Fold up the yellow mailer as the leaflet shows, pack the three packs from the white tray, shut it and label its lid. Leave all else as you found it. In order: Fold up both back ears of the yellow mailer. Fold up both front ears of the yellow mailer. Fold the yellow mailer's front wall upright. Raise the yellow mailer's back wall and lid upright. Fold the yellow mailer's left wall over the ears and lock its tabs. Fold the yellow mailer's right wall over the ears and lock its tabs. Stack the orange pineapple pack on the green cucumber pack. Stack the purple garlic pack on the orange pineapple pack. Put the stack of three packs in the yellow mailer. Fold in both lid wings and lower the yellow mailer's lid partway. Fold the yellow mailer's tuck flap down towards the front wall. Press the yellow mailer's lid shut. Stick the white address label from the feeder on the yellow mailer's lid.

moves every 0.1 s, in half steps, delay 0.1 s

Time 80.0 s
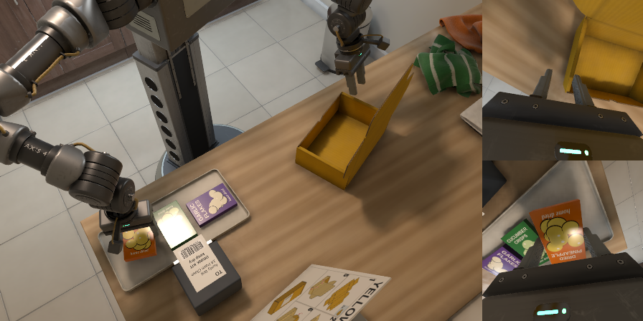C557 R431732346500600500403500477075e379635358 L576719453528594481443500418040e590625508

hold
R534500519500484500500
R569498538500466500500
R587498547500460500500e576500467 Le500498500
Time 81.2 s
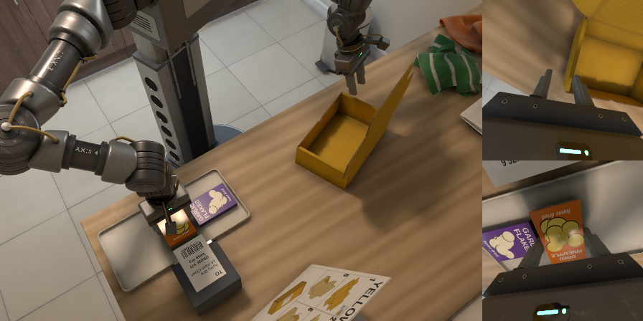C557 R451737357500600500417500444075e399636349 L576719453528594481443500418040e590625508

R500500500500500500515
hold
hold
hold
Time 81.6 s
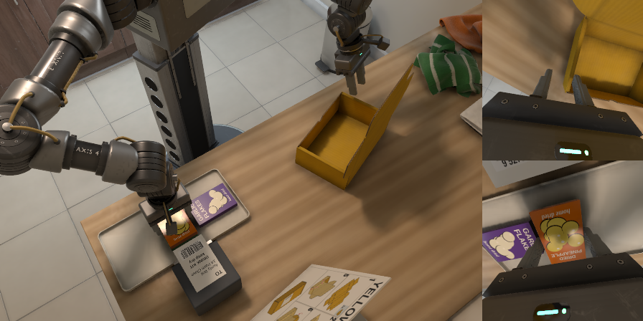C557 R451737357500600500417500444090e399636349 L576719453528594481443500418040e590625508

hold
hold
R498496499
R498472499500496500500
R499448502500488500500
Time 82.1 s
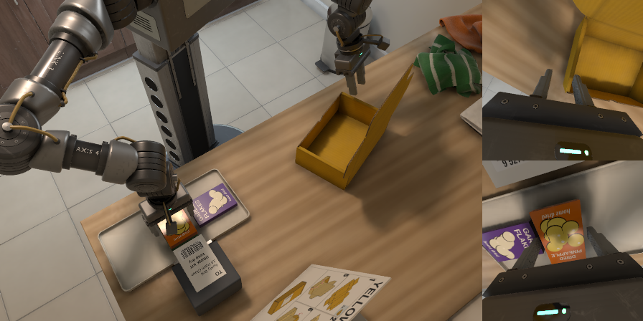C557 R451737357500600500417500444090e399636349 L576719453528594481443500418040e590625508

R503450503500478500500
R507466505500468500500
R512482507500462500500
R518490509500462500500
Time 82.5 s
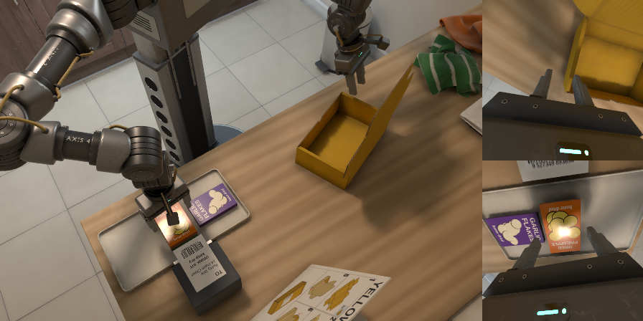C557 R451727357500600500429500430090e397633350 L576719453528594481443500418040e590625508

R521494512500462500500
R522496515500464500500e528490493
R522496515500464500500
R522496515500462500500
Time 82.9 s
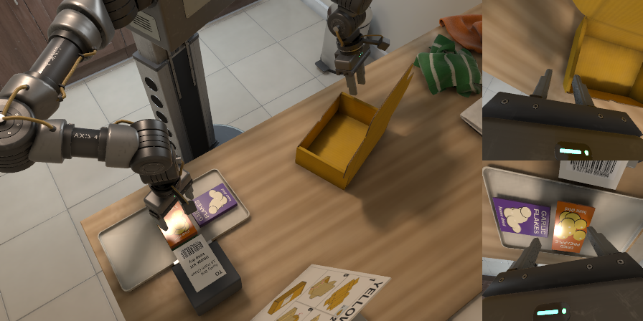C557 R456726360500600500451500413090e403631348 L576719453528594481443500418040e590624507

R520498514502462501500
R521496512500462500500
R521496512500464500500
R522498515500464500500
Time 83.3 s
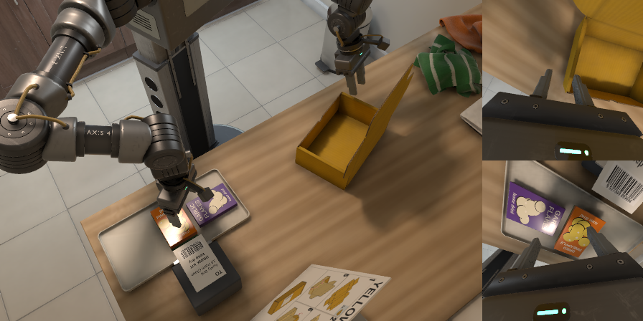C557 R460725362500600500477500403090e408631347 L576719453528594481443500418040e590624507

R522498515500462500500
R520496514500462500500
R520496514500462500500e529492498
R520498514500464500500e533488497
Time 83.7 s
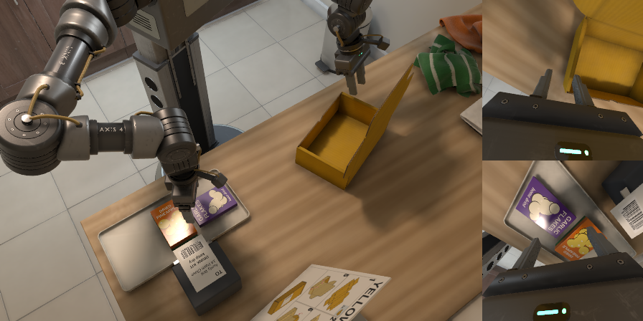C557 R465725365500600500505500400090e414630346 L576719453528594481443500418040e590625508

R523496513500464500500e529496498
R523496513500464500500e527494497
R520498514500462500500e526500499
R522496515500462500500e529494498
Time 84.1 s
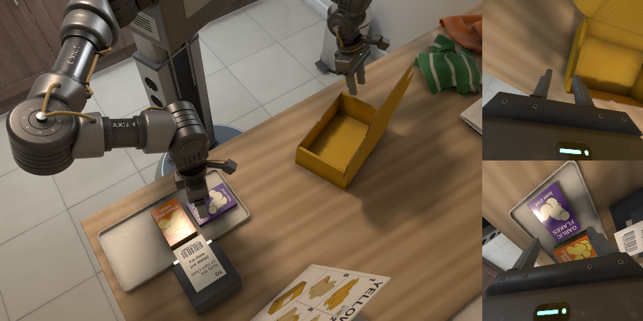C557 R469724368500600500528500404090e419630346 L576719453528594481443500418040e590625508

R520498514502464501500
R519496511500466500500
R512500509500478500500
hold
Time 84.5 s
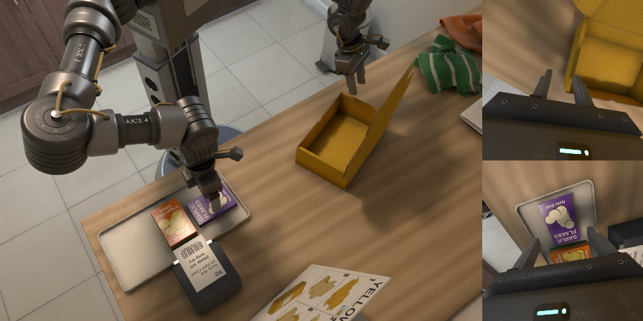C557 R474724371500600500555500416090e426629346 L576719453528594481443500418040e590624507

hold
hold
R500528500
R499556502
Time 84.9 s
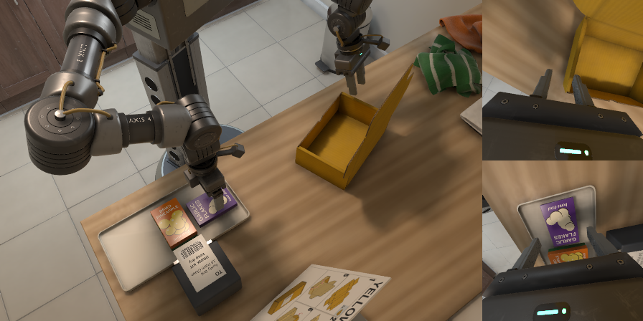C557 R474724371500600500556500417090e426630346 L576719453528594481443500418040e590624507

R497568501
R498564499
R500550500
R499532502
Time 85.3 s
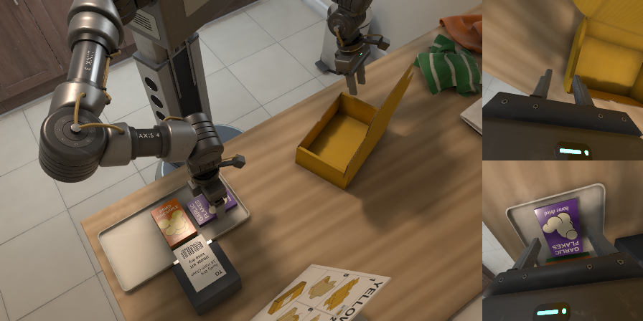C557 R474738371499600500556500417090e428638346 L576719453528594481443500418040e590624508

R499514502
hold
R500500500
R500500500500502500500
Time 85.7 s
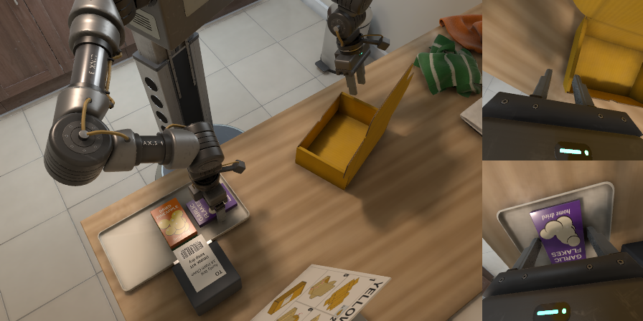C557 R474741371500600500556500417090e428640346 L576719453528594481443500418040e590624508

hold
hold
R500500500500500500497
hold
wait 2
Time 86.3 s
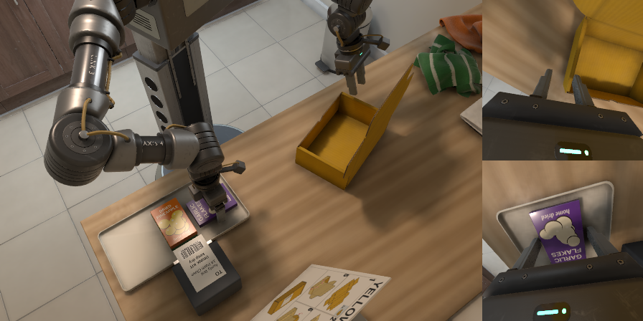C557 R474741371500600500555500416086e429640346 L576719453528594481443500418040e590624507

R500498500500500500497
hold
R500500500500500500497
hold
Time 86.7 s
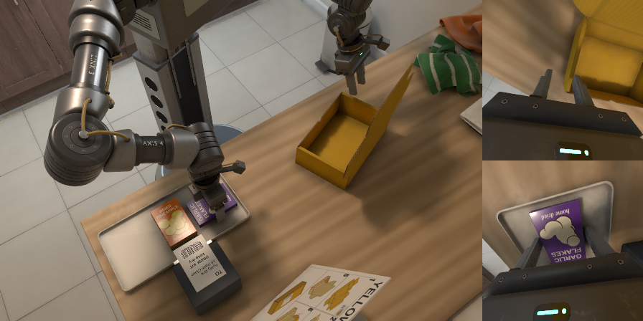C557 R474741371500600500555500416084e429640346 L576719453528594481443500418040e590624507

R500500500500500500497
hold
R500500500500500500497
hold
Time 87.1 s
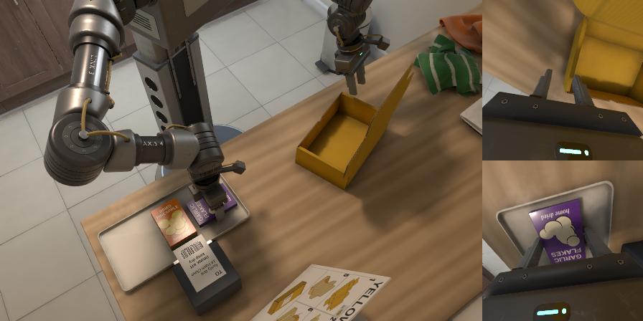C557 R474741371500600500555500416075e429640346 L576719453528594481443500418040e590624507

R500500500500500500497
hold
R500500500500500500497
R500500500500500500497
R500500500500500500497
R500500500500500500497
hold
R500500500500500500497
R499496502
R499478502
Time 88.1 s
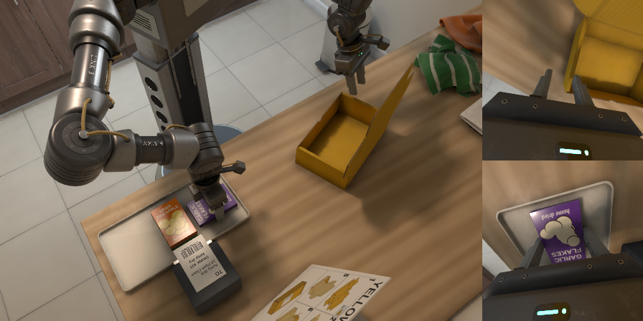C557 R474741371500600500555500416074e428640346 L576719453528594481443500418040e590624507

R498458499
R489444494e478462496
R483440489e469462497
R484460492e474476501
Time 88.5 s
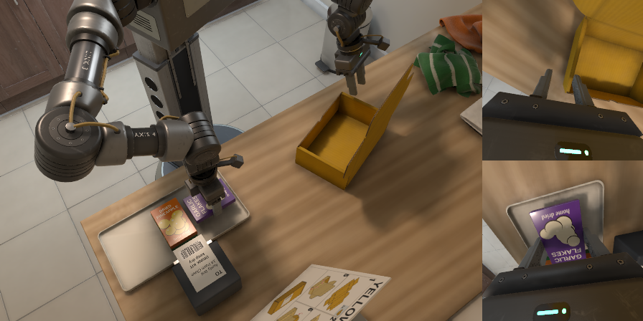C557 R472730370500600500555500416074e424633346 L576719453528594481443500418040e590625508

Re492492499
hold
R503500499
hold
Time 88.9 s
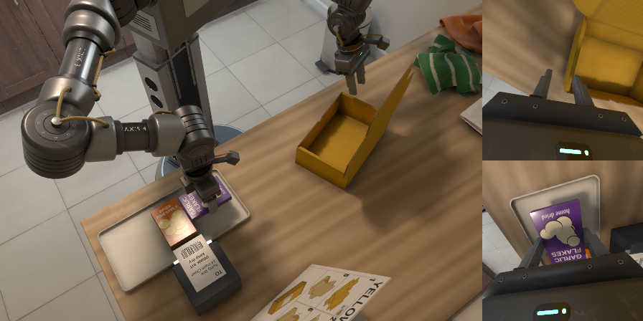C557 R471728370500600500555500416074e423632346 L576719453528594481443500418040e590624508

hold
R491500497500514500500
R485500490500530500500
R481500489500538500500
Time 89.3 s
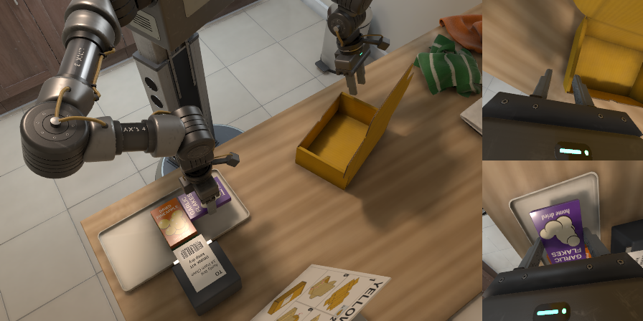C557 R470728369499600500549500413074e422632346 L576719453528594481443500418040e590625508

R481498489500538500500
R481498489498536499500
R483498489498536499500
R483500489500538500500
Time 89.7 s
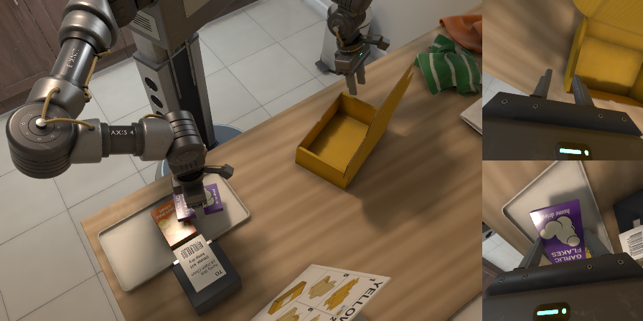C557 R466728366500600500523500403074e416633346 L576719453528594481443500418040e590625508

R483500489500538500500e478496501
R481500489500538500500e478496501
R483498489500536500500e478500501
R481498489500536500500e478502502
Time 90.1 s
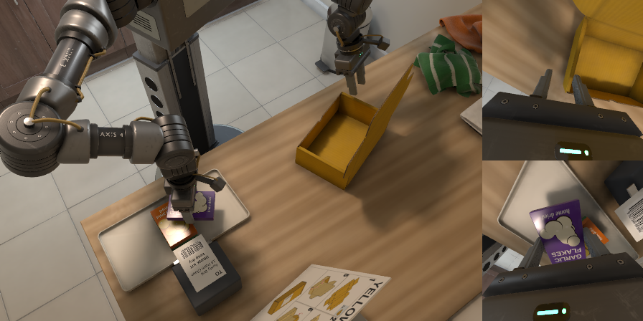C557 R462728364500600500495500400074e412632347 L576719453528594481443500418040e590625508

R481498489500536500500e478500502
R481500489500536500500e477502504
R483500489500536500500e475502504
R483498489500536500500e478500502
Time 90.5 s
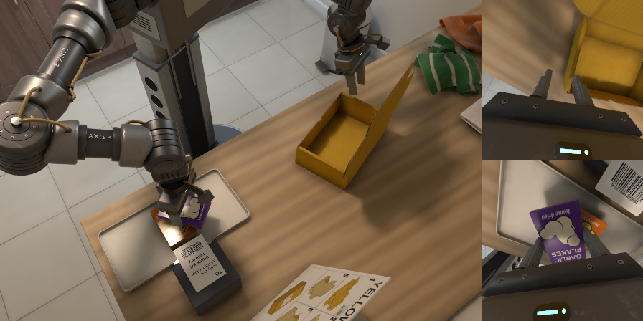C557 R458728361500600500469500405074e406633348 L576719453528594481443500418040e590625508

R481498489500538500500e477500504
R481500489500538500500e477500504
R483500489500536500500
R483500489498536499500
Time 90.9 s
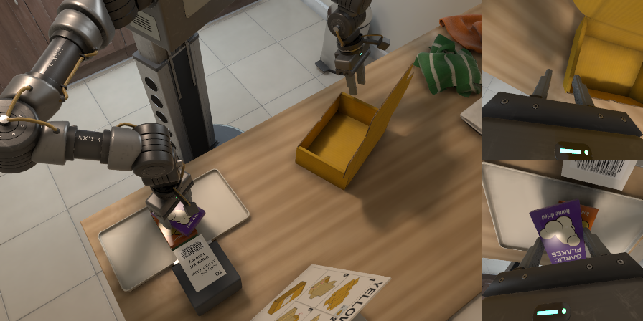C557 R454728359500600500442500419074e400633349 L576719453528594481443500418040e590625508

R483502489497538501500
R484506492500538500500
R489512494500534500500
R495518496500526500500
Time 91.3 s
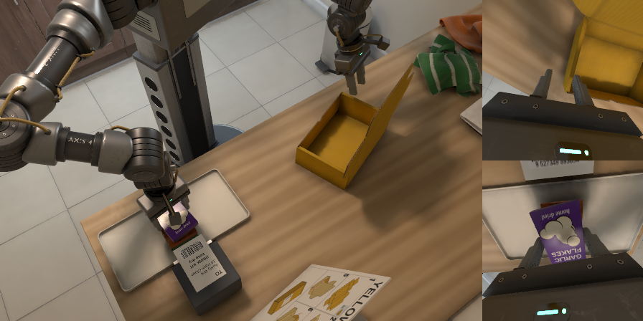C557 R451730357500600500422500438074e397634350 L576719453528594481443500418040e590625508

R498520499500518500500
R500514500
hold
R499500502500500500500
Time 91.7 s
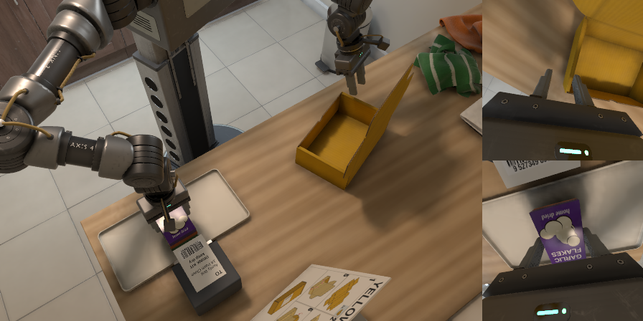C557 R451733357500600500417500444074e397635350 L576719453528594481443500418040e590625508

hold
R500500500500500500522
hold
hold
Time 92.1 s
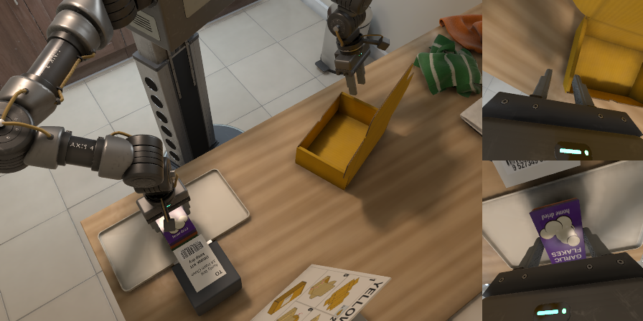C557 R450733357500600500417500444082e397635350 L576719453528594481443500418040e590625508

hold
R500502500
R500516500
R500532500
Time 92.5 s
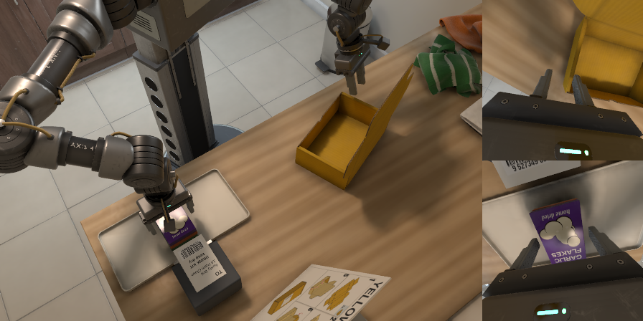C557 R450734357500600500417500444096e398636350 L576719453528594481443500418040e590625508

R500538500
R500534500
R499518502
R499506502
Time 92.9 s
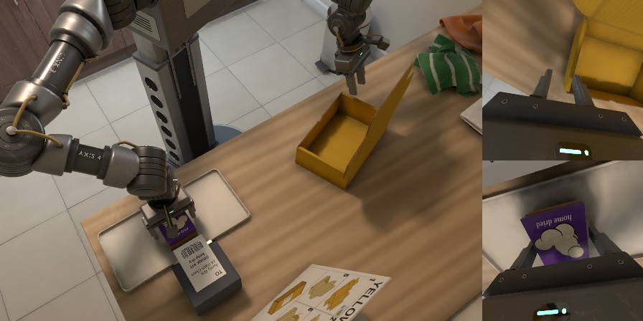C557 R450741357500600500417500444096e400638349 L576719453528594481443500418040e590625508

hold
hold
R500498500500500500496
hold
hold
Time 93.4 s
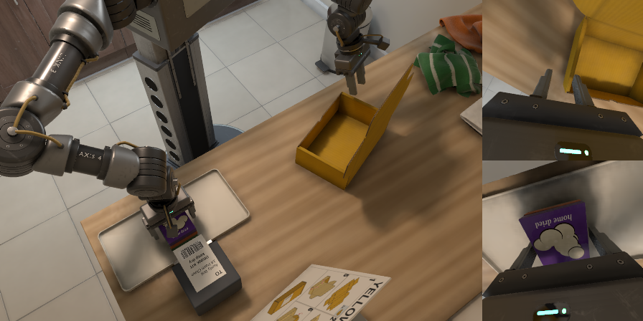C557 R450741357500600500417500444096e400638349 L576719453528594481443500418040e590625508

R500500500500500500496
hold
R500500500500500500496
hold
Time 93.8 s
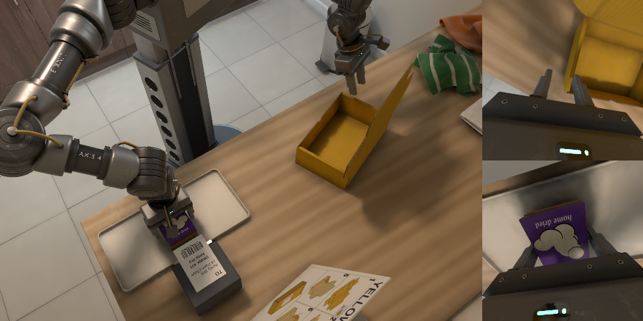C557 R450741357500600500417500444088e400638349 L576719453528594481443500418040e590625508

R500500500500500500496
hold
R500500500500500500496
hold
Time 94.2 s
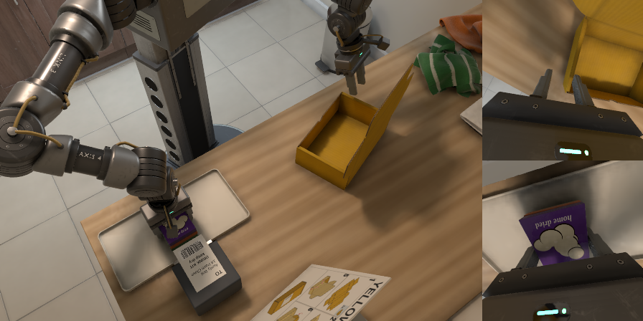C557 R450741357500600500417500444076e400638349 L576719453528594481443500418040e590625508

R499500502500500500496
hold
R500500500500500500496
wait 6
R500496500
R502474501500502500500
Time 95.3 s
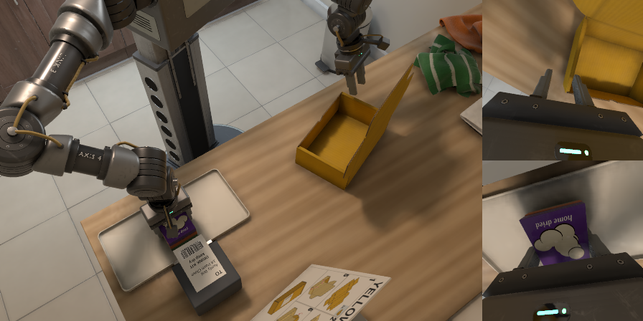C557 R450741357500600500417500444075e400638349 L576719453528594481443500418040e590625508

R502444501500504500500
R505416504500514500500e485464501
R515404512500522500500
R542420526499526502500
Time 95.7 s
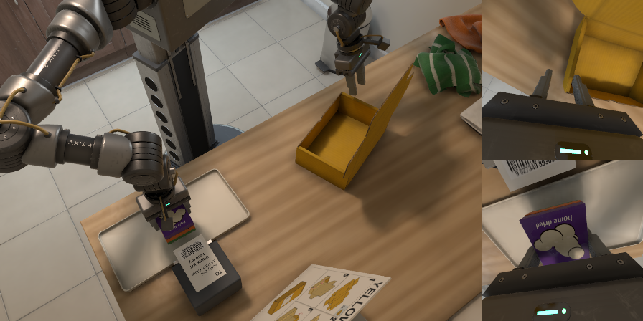C557 R452725357501600500412501452075e397632350 L576719453528594481443500418040e590625508

R570444541499528502500
R591470549501526503500
R598488553502526501500e621476485
R595496554500526500500e626470494
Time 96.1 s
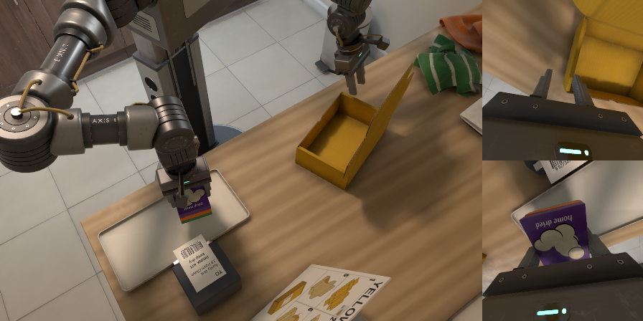C557 R469718367499600500405499470075e417627346 L576719453528594481443500418040e590625508

R594496556500528500500e629478503
R594496556501528498500e620486510
R596498557501526498500
R598498553501526498500 L500500500
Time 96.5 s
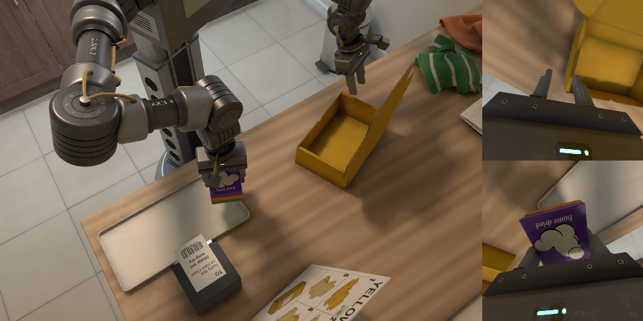C557 R489718379500600500400500490075e444624348 L576719453528594481443500418040e590625508

R595498554500526500500
R593498554500526500500
R595498554500526500500
R596498557501528498500e598488551
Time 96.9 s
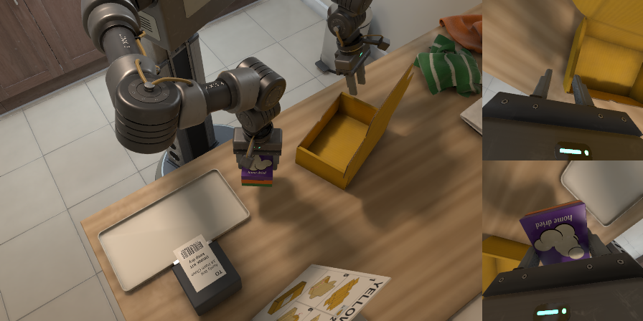C557 R510718390499600500400499510075e466625356 L576719453528594481443500418040e590624507

R596496557499528497500e595474559
R596496553498526499500e588484561
R596496553500526500500e584504566
R595498554500526500500e576508565
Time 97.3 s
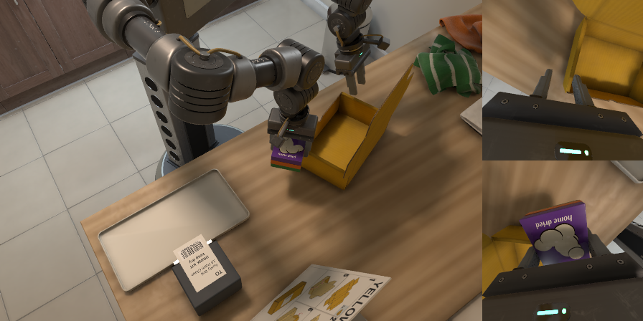C557 R530717401499600500404499530075e486622369 L576719453528594481443500418040e590624508

R595498554501526498500e574506572
R593498554499526497500
R595498554498528499500
R595498554500528500500
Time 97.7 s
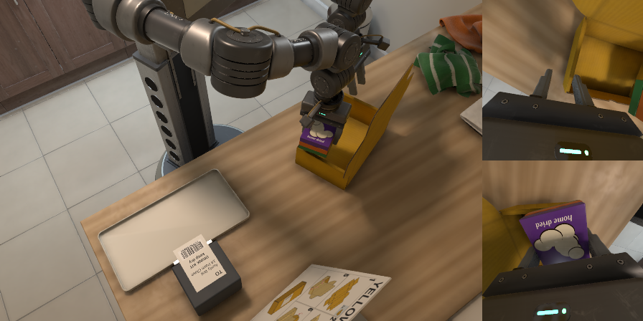C557 R550717413499600500412499548075e502625386 L576719453528594481443500418040e590625508

R589496552501524498500
R554496533499514497500
R517498511
hold
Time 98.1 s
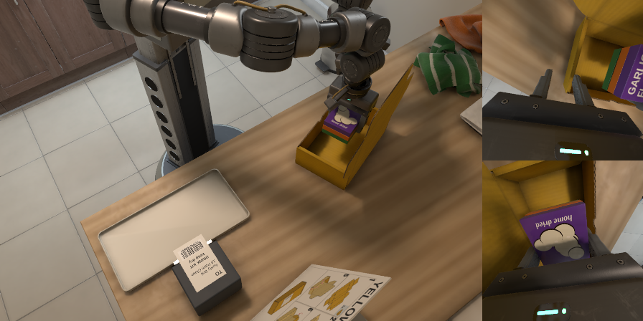C557 R563717420500600500419500558075e510627399 L577719453528594481443500418040e590625508

hold
hold
hold
R501538503
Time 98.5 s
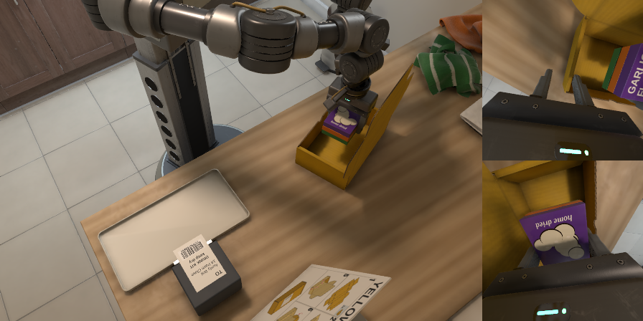C557 R563717420500600500418500558075e510627398 L576719453528594481443500418040e590625508

R500576500
R499592497
R499588497
R498570499
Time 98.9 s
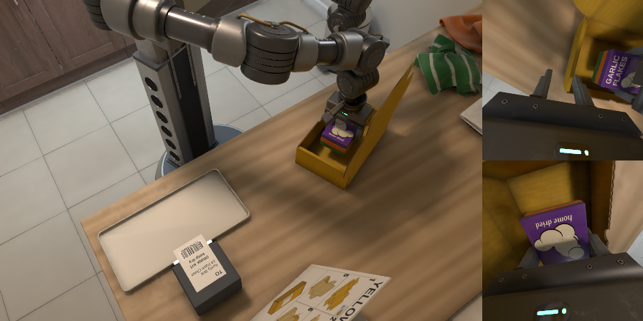C557 R563735419500600500418500558075e511639401 L576719453528594481443500418040e590625508

R499546502
R499520502
hold
hold
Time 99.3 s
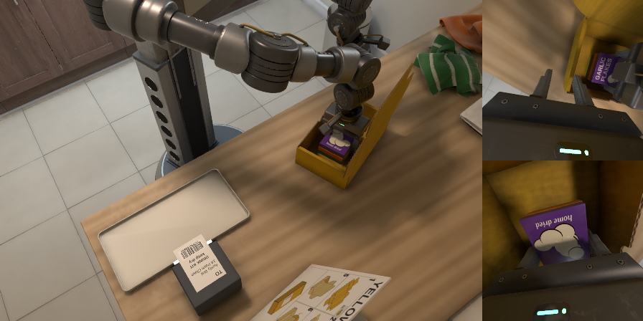C557 R563741420500600500418500558075e511644402 L576719453528594481443500418040e590625508

hold
R500500500500500500517
R500500500
hold
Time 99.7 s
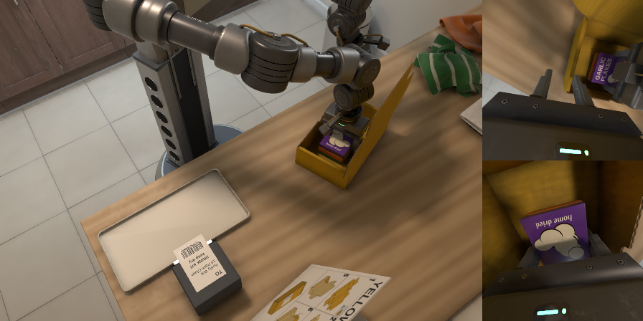C557 R563741420500600500418500558090e511644402 L576719453528594481443500418040e590625508

hold
R500482500
R500452500e500462489
R500428500e499440487
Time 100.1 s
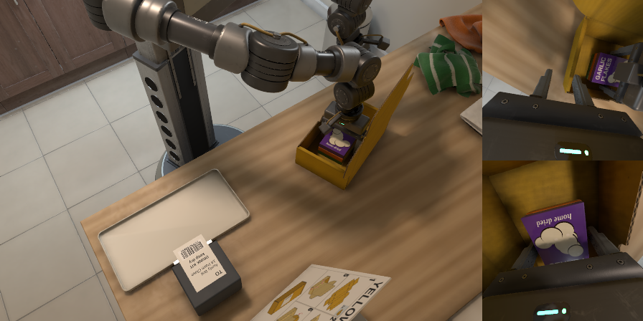C557 R563737420500600500418500558092e511641401 L576719453528594481443500418040e590625508

R498420499e499440485
R497422501
R499422502
R500440500
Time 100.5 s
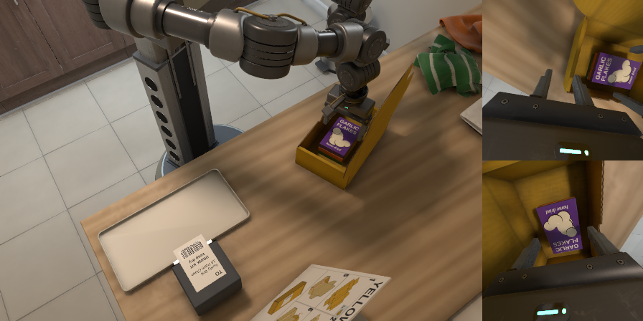C557 R563720420500600500418500558092e510629398 L576719453528594481443500418040e590625508

R501470498
R500494500
hold
hold
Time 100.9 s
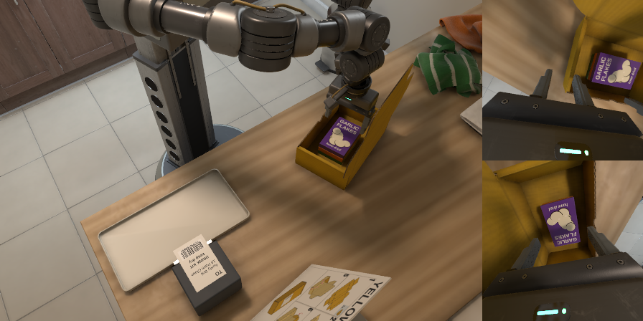C557 R563716420500600500418500558092e510626398 L576719453528594481443500418040e590625508

hold
R481496472513528494468 L507496505486472516520
R463490444524556488500 L514492507474442531500
R454488428531566486500 L518490509472428536500
R452488427536566490500 L517490506473426539500
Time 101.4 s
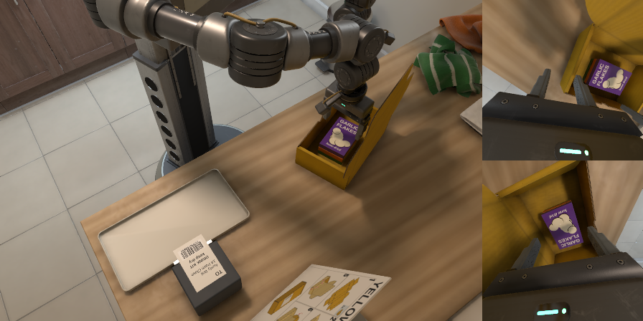C557 R558715413507599509436497576082e497630379 L578718454520595476468483407059e594627519

R454486428539566493500e387530392 L518490509475426540500
R455486432539564498500 L517490511478428541500
R457486433540562500500 L517490511480428544500
R456486430544562503500 L517490511483428547500e507516567
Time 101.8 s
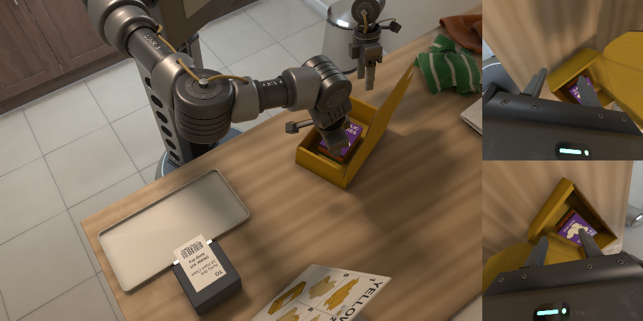C557 R548712398521593530477475594060e473637359 L582715456508594467528466410060e598633535

R454486429545558506500 L518490509486430548500
R453486431546556509500 L518488509490432550500
R456484430549554512500 L517488511492432550500
R463486433548550514500 L517490511496432552500
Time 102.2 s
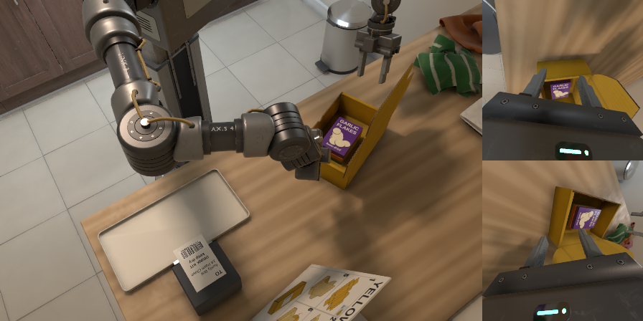C557 R540709384532583545514448584060e456643351 L585713457495591460574476437060e598635544

R490488434538536512500 L519490511498432552500
R523492438525522507500 L520488510501434556500
R556496442511510504500e573478521 L520490510503436556500e493512530
R571502447504504501500 L519492511506438558500
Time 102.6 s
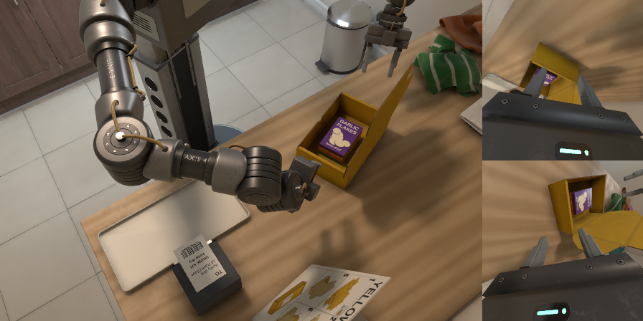C557 R538707368541571558541429558060e455644351 L590711460480585452598516488060e597640554

R550498468 L519488511508438558500
R519500488 L519488513511438562500
L515486510514442561500
L517486506516446561500
